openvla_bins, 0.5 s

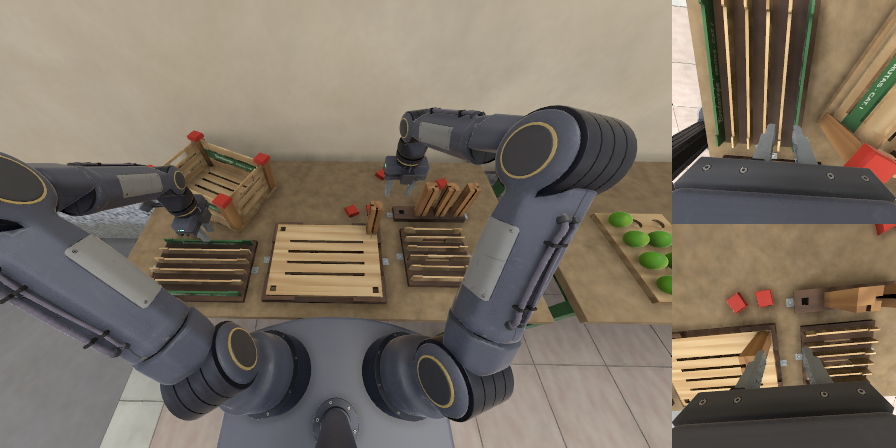R 189 -99 722, 0 56 83, 100 2 -1, 52. L -392 29 720, 0 56 83, 2 -83 56, 24. Base. Camera 746, 0 -56 -83

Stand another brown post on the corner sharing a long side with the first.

206 99 147 128 128 128 120 128 128 128 128 128 128 56 128 128 128
